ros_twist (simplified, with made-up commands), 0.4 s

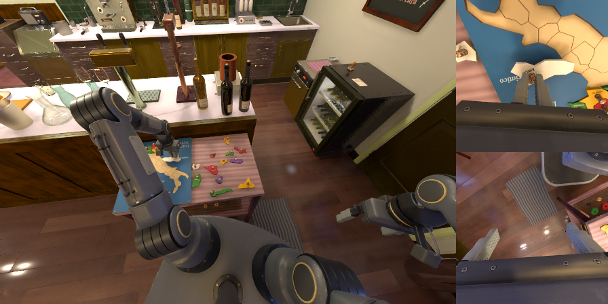R 236 -330 287, 0 0 -100, 0 100 0, 110. L 428 450 56, 1 0 -100, -10 99 0, 10. Base. Camera 42 21 766, 56 16 -81, 28 -96 0

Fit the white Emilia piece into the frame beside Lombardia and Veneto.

right_twist: {linear: {x: 0.000, y: 0.000, z: 0.000}, angular: {x: 0.00, y: 0.00, z: 0.00}}
right_gripper: {position: 0.110}
left_twist: {linear: {x: 0.000, y: 0.160, z: 0.038}, angular: {x: 0.00, y: 0.01, z: -0.25}}
left_gripper: {position: 0.006}
cmd_vel: {linear: {x: 0.000, y: 0.000}, angular: {z: 0.000}}
